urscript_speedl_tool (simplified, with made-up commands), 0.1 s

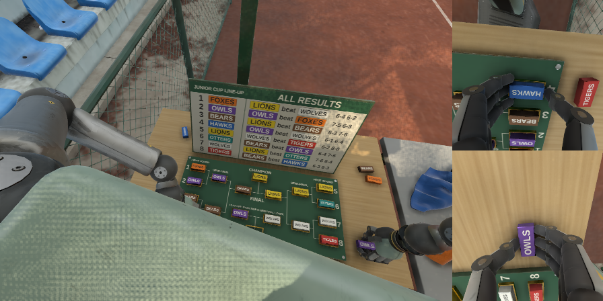R 506 777 50, -1 100 0, -18 0 -98, 23, tips 0 -21 145, 23 19 147, 0 19 146, -23 19 147. L -161 765 160, 0 100 0, -98 0 17, 59, tips 0 37 145, 23 -31 146, 0 -39 147, -23 -31 146. Base. Head 20 60. Camera 798, 0 87 49, 100 0 0

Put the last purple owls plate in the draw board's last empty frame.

right: speedl(in_tool([0.006, -0.009, -0.060, 0.00, 0.00, 0.00]), a=5)
right: rq_move(244)
right: set_thumb([0.000, 0.027, -0.014])
right: set_index([0.000, -0.010, -0.006])
right: set_middle([0.000, -0.012, 0.004])
right: set_ring([0.000, -0.021, -0.006])
left: speedl(in_tool([-0.008, 0.002, -0.059, 0.00, 0.00, 0.00]), a=5)
left: rq_move(105)
left: set_thumb([0.000, 0.000, 0.000])
left: set_index([0.000, -0.011, 0.000])
left: set_middle([0.000, -0.016, 0.000])
left: set_ring([0.000, -0.010, 0.000])
set_base([0.000, 0.000, 0.00])
set_head([0.00, 0.00])
